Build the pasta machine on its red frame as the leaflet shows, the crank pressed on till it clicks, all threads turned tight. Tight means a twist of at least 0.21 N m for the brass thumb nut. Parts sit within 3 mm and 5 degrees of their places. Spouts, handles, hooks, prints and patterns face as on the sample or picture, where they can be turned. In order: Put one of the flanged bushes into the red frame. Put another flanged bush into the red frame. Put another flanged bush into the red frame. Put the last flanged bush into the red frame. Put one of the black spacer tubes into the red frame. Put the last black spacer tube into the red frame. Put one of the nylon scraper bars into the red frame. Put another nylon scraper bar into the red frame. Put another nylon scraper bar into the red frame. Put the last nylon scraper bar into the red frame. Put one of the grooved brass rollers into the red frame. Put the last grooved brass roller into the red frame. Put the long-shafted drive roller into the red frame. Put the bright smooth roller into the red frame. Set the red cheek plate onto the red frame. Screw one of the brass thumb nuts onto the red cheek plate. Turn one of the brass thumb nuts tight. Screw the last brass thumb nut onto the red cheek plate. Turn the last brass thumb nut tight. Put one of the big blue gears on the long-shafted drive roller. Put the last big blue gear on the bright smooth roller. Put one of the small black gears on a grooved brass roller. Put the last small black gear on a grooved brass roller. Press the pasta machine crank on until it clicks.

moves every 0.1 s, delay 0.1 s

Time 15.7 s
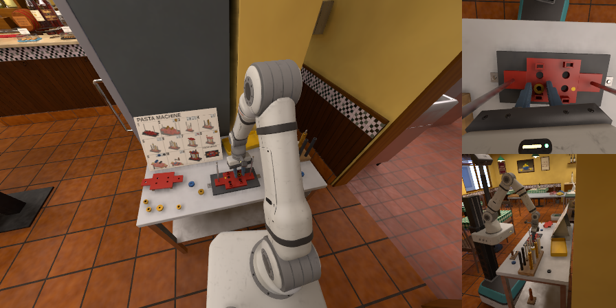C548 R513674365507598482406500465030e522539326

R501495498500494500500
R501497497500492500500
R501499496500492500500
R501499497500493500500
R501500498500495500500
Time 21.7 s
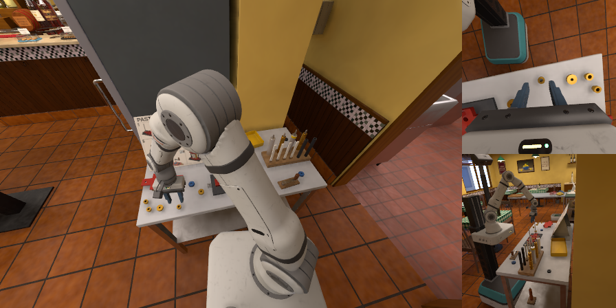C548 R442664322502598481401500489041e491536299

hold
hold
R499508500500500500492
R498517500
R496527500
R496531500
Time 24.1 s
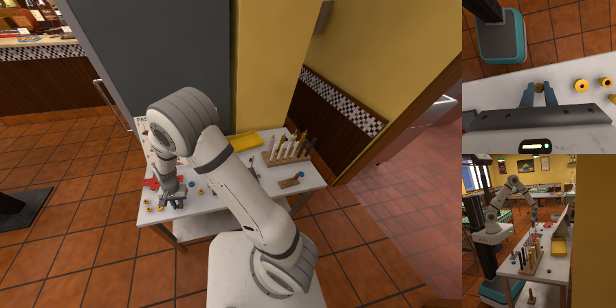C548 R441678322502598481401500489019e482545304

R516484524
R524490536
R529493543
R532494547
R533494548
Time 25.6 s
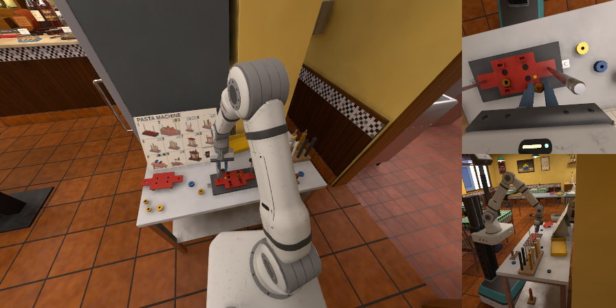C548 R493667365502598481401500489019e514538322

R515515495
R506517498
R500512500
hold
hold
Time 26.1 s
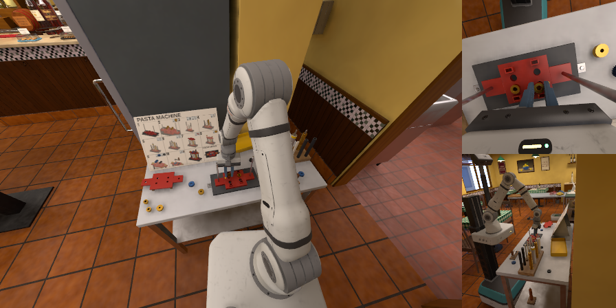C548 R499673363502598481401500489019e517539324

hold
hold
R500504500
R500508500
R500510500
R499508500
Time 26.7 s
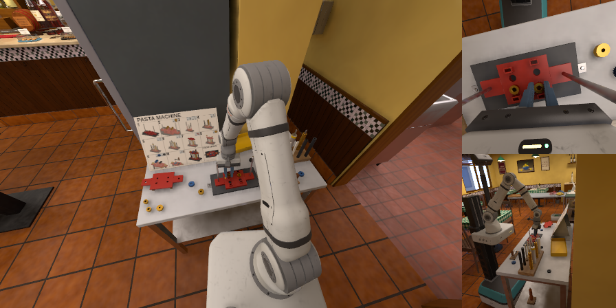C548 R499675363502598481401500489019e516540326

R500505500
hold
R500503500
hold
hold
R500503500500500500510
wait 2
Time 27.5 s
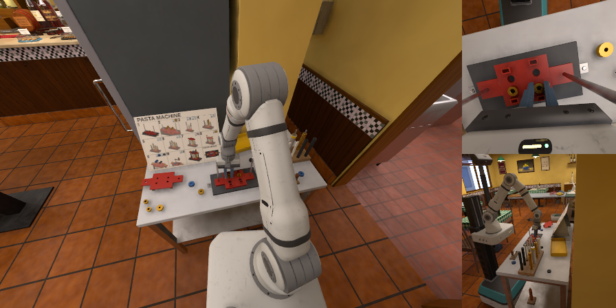C548 R498676363502598481401500489020e515541327

hold
hold
hold
R500497500
R500491500
R500487499500501500500
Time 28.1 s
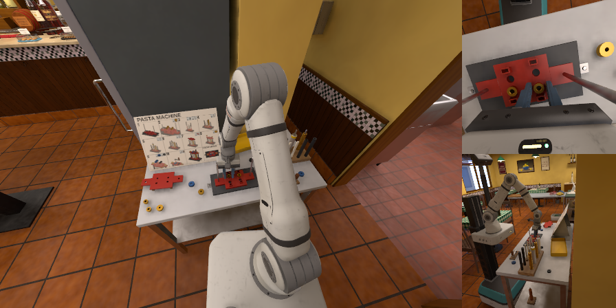C548 R498676363502598481401500489029e516540326

R500489498500503500500
R500494497500505500500
R500497496500508500500
R500498496500509500500
R500499496500507500500
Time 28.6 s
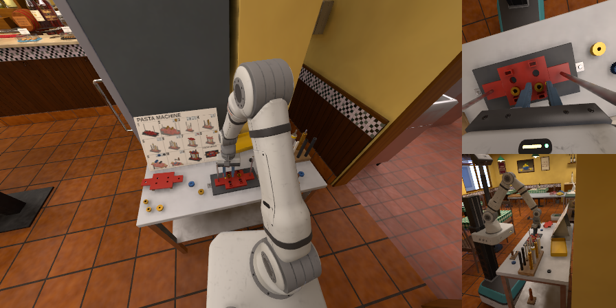C548 R498672362501598481400500496029e517538323

R500500497500504500500
hold
R500500500500501500500
hold
R500500500500500500483
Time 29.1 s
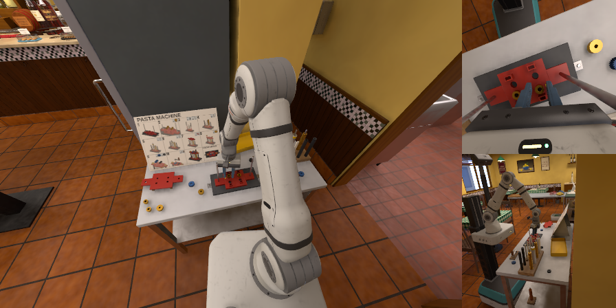C548 R498672361499598481400500503029e517538323

hold
hold
hold
hold
hold
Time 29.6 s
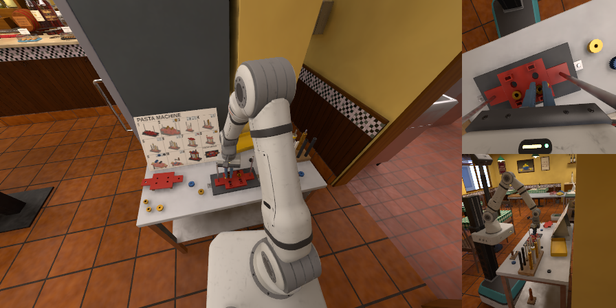C548 R498672361499598481400500503012e517538323

R500503500
R500508500
R500511500
R500512500
R500512500
R500510500
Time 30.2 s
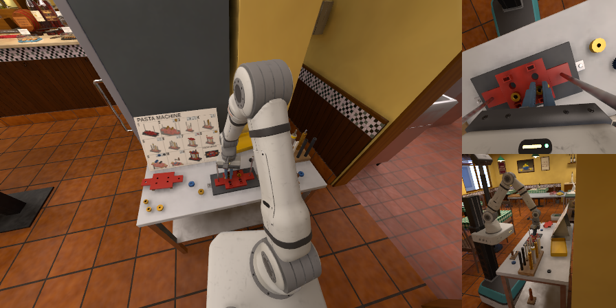C548 R498675361499598481400500503012e516539325

hold
hold
R500503500
R500497500
R500494500
R500492500
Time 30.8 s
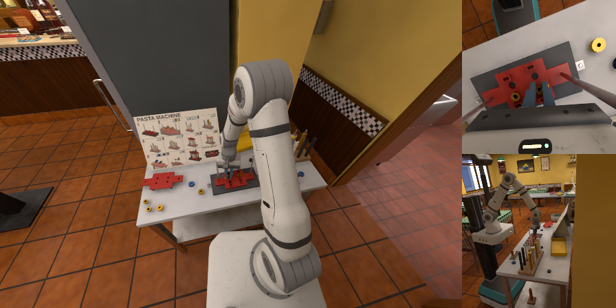C548 R498674361499598481400500503012e517539324

R500492500
R500492500
R498484501
R494475503500499500529
R481470512501496501500
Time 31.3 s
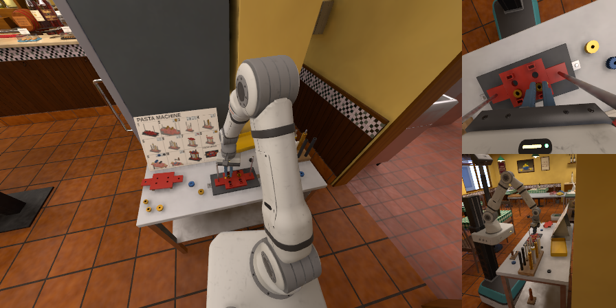C548 R497666362499598481400500503012e518535319

R469470519501493501500
R458474526502490501500
R453479528502489502500
R450484526502488502500
R447486522502487503500
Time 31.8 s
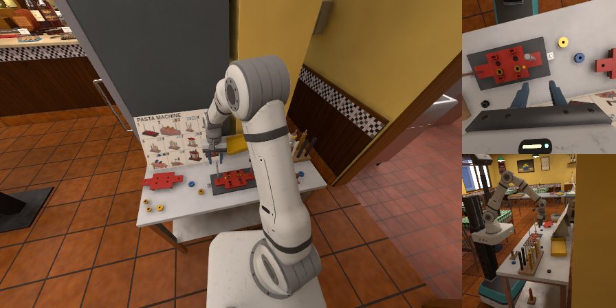C548 R480655372500599484401498489041e513536318

R444488512503485503500
R443490500503484503500
R445495486503482502500
R448499475503482503500
R453503466503482503500
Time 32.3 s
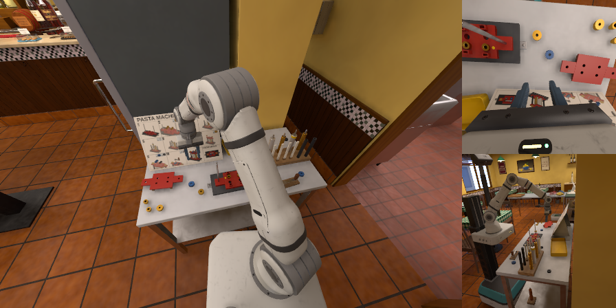C548 R449650371500599488409495458041e498541317

R457504461503482502500
R458505459503482502500
R458506458503483502500
R459506458503483502500
R459506458503483501500
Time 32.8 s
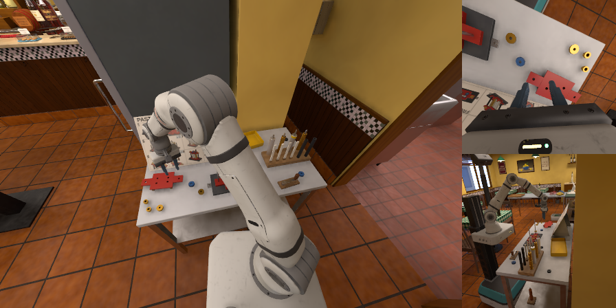C548 R428653350500600494426496432041e488541306

R459506459503483501500
R459507459503483501500
R459506459503483501500
R461506460502483501500
R467509466502486500500
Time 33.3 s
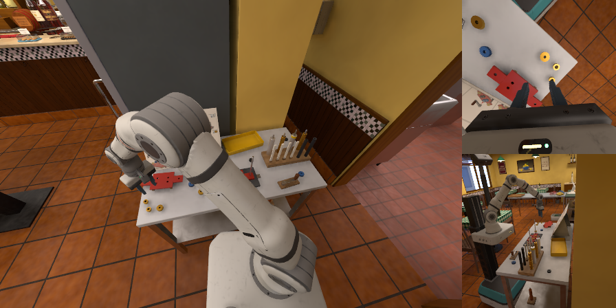C548 R407656329500600499450499414041e476545296

R475512475502489500500
R486517486
R494518495500498501500
R500513500
hold
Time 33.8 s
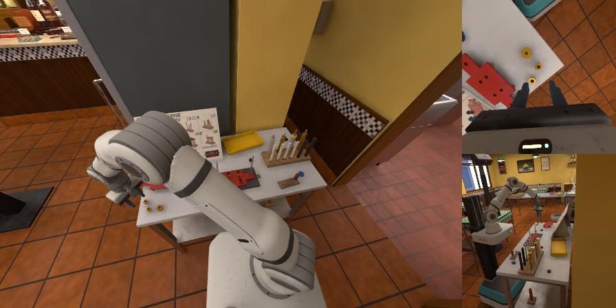C548 R401664322500600501459501409041e470550294

R501500500500500500500
hold
hold
R503506498501500503492
R508513496503500507500
R512521495505500511500
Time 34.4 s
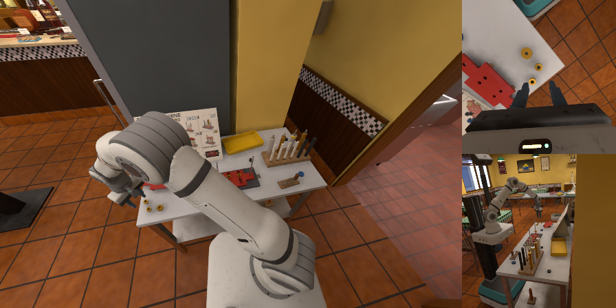C548 R401665322497600502459501409039e471548293

R513525494505500512500
R510528495504500509500
R505527498502500505500
R502521500
R501515500
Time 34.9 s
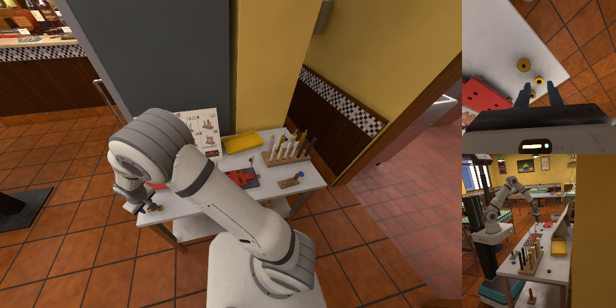C548 R406677320483598508459500409033e471548293

hold
hold
hold
R500500500500500500478
hold
hold
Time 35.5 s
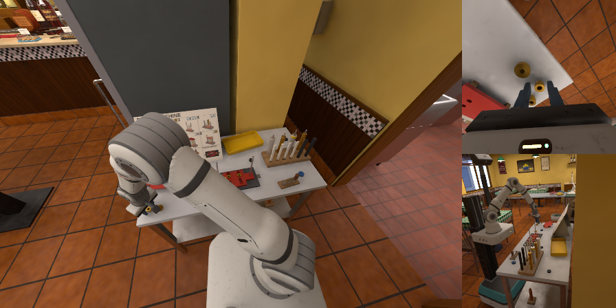C548 R406681320483598508459500409032e470550294

hold
hold
hold
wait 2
R501489500
R503477501500501500500
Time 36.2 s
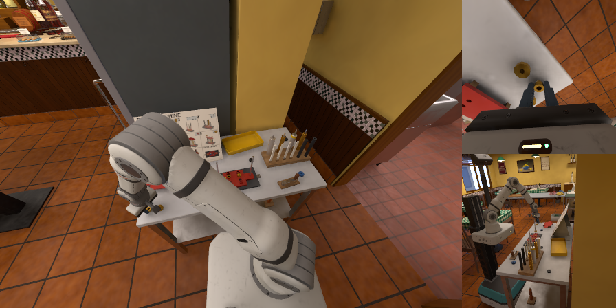C548 R406680320483598508459500409019e470549293

R512469503500503500500
R525471506500506499500
R540481509500510499500
R551490512499514499500
R556497513499515499500
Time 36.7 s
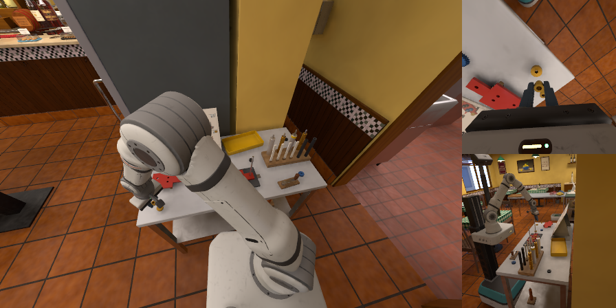C548 R418669323484598509450500414019e480541292

R557498513499515499500
R557499513500515499500
R557499513500515499500
R557499513500515499500
R557498513500515499500
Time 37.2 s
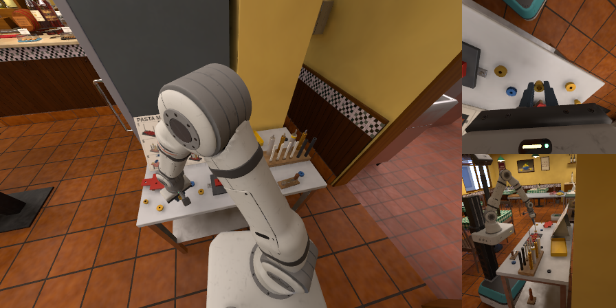C548 R446668330487599512429499430019e494532295

R557498514500515499500
R556498514500515499500
R555498516500516499500
R555498517501516499500
R555498520501515499500
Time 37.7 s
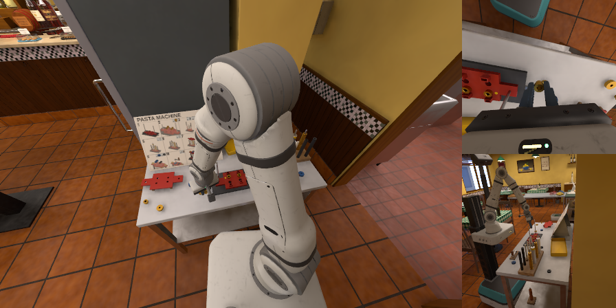C548 R477667338492599515411500454019e511527297

R554498523501515499500
R552498527501515500500
R550498529501515500500
R547498532501514500500
R543499532501513500500
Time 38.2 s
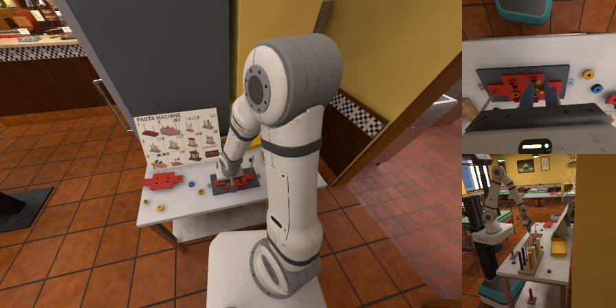C548 R503666352496598517403500478019e522526303

R534504527501511500500
R524510520501508499500
R513516512501504499500
R505517505
R501511501
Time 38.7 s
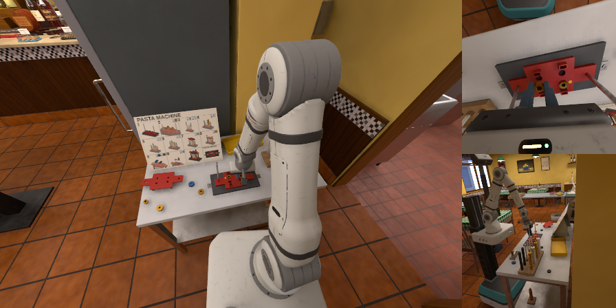C548 R514672360498598519401500490019e526529312

hold
R499500500
hold
hold
hold
hold
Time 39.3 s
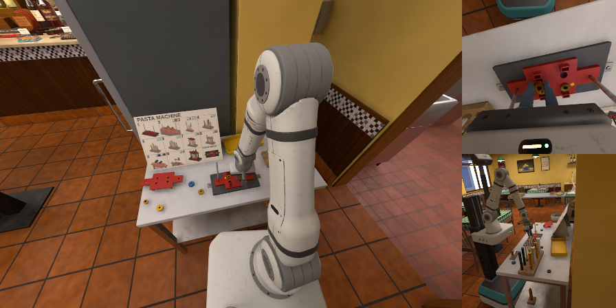C548 R514673360498598519401500489019e525530313

R500504500
R499508500
R499510500
R500509500
hold
hold
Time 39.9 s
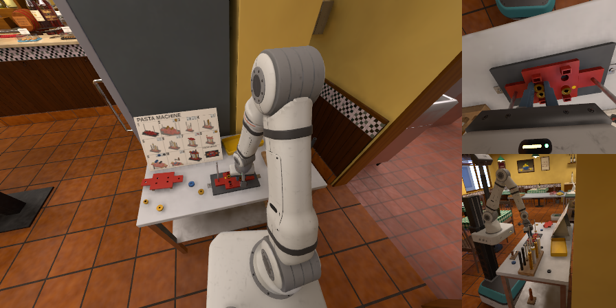C548 R513676360498598519401500489019e524532316

R500503500
hold
hold
hold
R500503500500500500510
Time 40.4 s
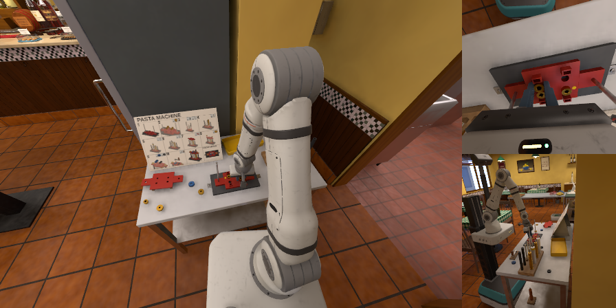C548 R513676360498598519401500489019e524532316

hold
hold
hold
R500497500
R500491500
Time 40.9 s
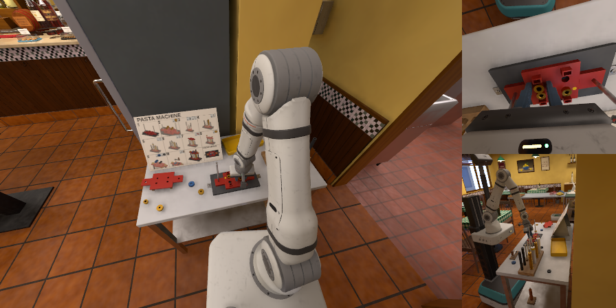C548 R513677360498598519401500489029e524532317

R500487500500501500500
R501489501500503500500
R500494503500505500500
R500498504500508500500
R500499504500508500500
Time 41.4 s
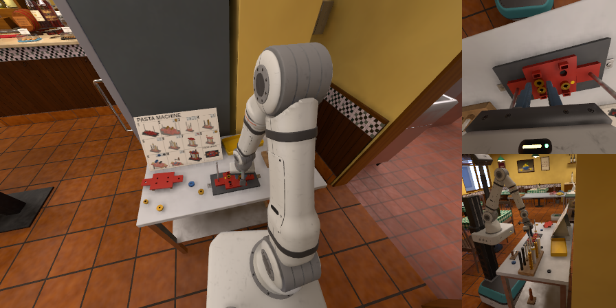C548 R513672361499598519400500496029e525530313

R500499503500507500500
R500499502500504500500
R500500501500502500500
R500500500
hold
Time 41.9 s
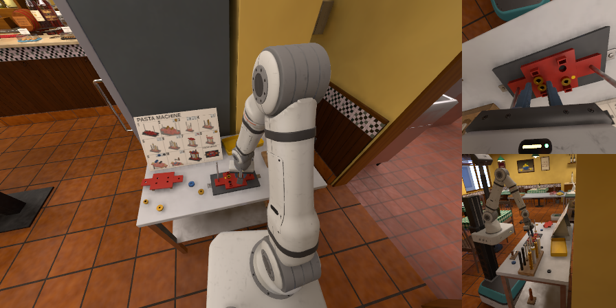C548 R513672362501598519400500503029e524530313

R500500500500500500482
hold
hold
hold
hold
hold
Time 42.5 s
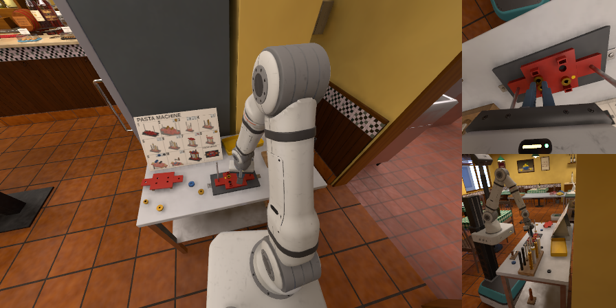C548 R513672362501598519400500503011e524530313

R500502499
R500507499
R500511500
R500512500
R500512501
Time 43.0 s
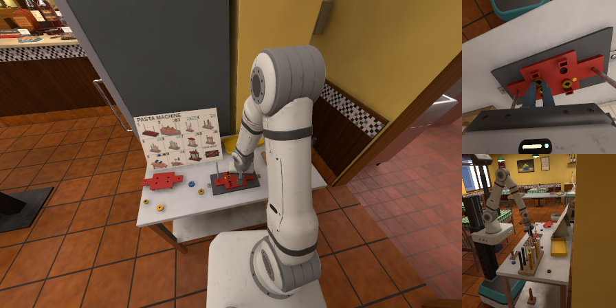C548 R513675362501598519400500503011e524532316

hold
hold
hold
R500512500
R500514500
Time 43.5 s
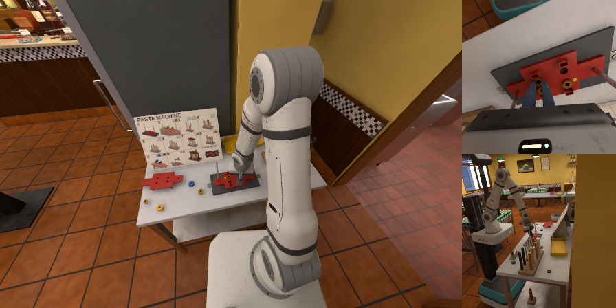C548 R513675363501598520400500503011e523532316

hold
hold
hold
R500506500
R500498500
